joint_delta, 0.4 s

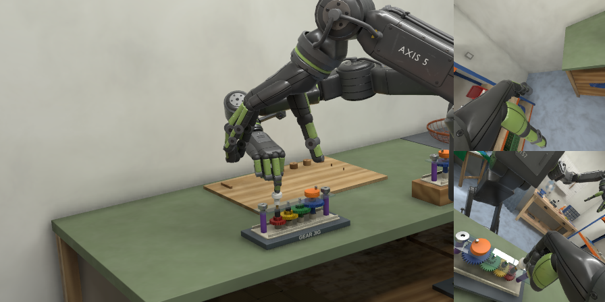R joints 86 21 -97 50 140 -97 -110, 487 -104 970, -15 16 -98, -71 67 22, 0, tips 21 44 80, 18 46 124, 6 43 75, -10 40 67, -22 39 60. L joints 60 112 -28 111 108 -81 9, 307 476 1225, 0 0 -100, -100 0 0, 96, tips 15 12 123, 21 -106 124, 4 -106 125, -13 -107 122, -28 -104 102. Torso joints 450. Base. Camera 6 1472 1517, 34 -90 -26, -94 -34 -6

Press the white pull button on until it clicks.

R498505511509491501506500t500500500i500501500m500500500r500500500l500500500 L502502501500502498499500 B500500500
